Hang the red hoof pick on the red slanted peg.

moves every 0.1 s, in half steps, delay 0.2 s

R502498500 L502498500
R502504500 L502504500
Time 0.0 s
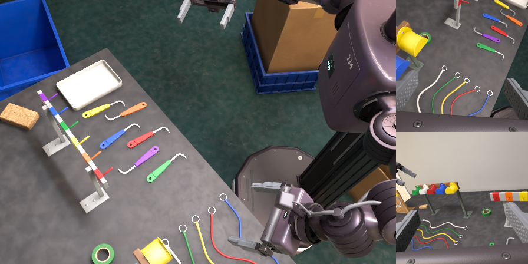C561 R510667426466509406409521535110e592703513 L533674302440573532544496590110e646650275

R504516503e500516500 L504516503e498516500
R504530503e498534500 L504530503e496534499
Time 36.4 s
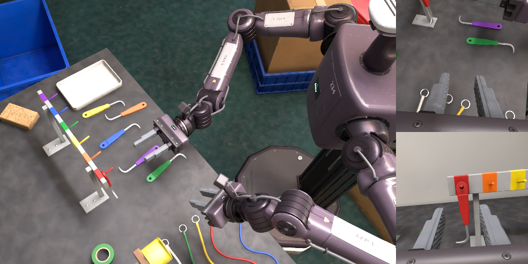C561 R472725359422495437437500578044e551712474 L513724327442572538563510577032e622671270

hold
hold
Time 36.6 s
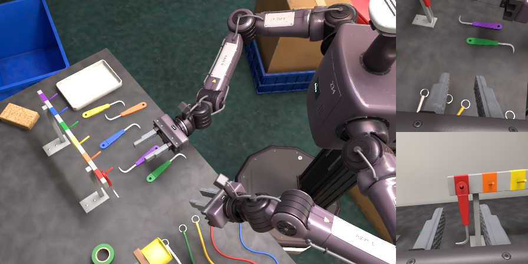C561 R472725359422495437437500578044e551712474 L513724327442572538563510577032e622671270

hold
hold
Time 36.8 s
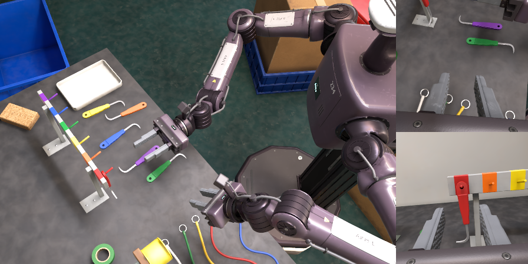C561 R472725359422495437437500578044e551712474 L513724327442572538563510577032e622671270

hold
hold
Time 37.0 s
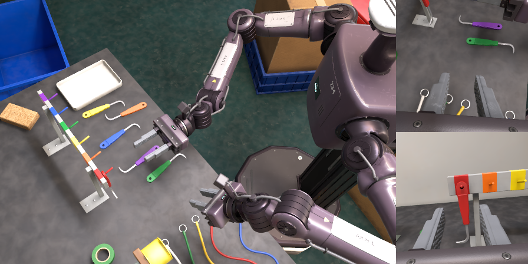C561 R472725359422495437437500578044e551712474 L513724327442572538563510577032e622671270

done
